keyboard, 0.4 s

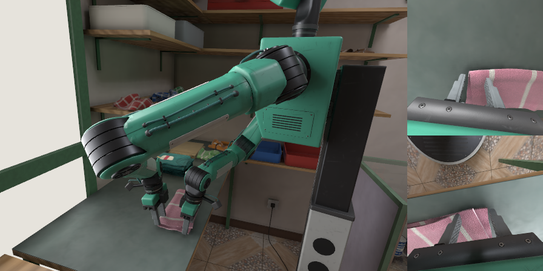R -29 568 724, -13 99 8, -28 4 -96, 56. L -137 548 736, 17 98 3, 27 -8 96, 39. Base. Camera 1387, 1 28 96, 100 -5 0

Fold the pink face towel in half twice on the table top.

R> a2 s2 x6
